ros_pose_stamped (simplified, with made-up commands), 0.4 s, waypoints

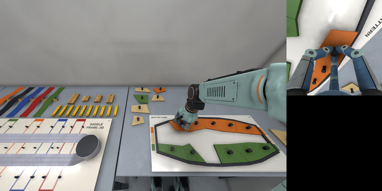R 338 -16 46, 1 0 -100, 100 0 1, 9, tips 0 -12 146, 11 6 147, -12 6 146. Base. Head 0 46. Camera 67 210 562, 70 0 -72, 0 -100 0
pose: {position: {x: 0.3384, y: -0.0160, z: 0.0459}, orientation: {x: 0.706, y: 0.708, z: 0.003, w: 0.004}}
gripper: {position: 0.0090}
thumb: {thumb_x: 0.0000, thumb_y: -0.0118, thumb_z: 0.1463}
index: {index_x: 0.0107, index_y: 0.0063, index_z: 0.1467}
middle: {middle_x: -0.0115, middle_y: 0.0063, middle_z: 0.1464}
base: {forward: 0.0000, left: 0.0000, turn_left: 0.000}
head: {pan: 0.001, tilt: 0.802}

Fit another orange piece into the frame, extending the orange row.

pose: {position: {x: 0.3398, y: -0.0170, z: 0.0317}, orientation: {x: 0.709, y: 0.705, z: 0.006, w: 0.001}}
gripper: {position: 0.0000}
thumb: {thumb_x: 0.0000, thumb_y: -0.0044, thumb_z: 0.1426}
index: {index_x: 0.0007, index_y: 0.0003, index_z: 0.1407}
middle: {middle_x: -0.0024, middle_y: 0.0014, middle_z: 0.1414}
base: {forward: 0.0000, left: -0.0002, turn_left: 0.000}
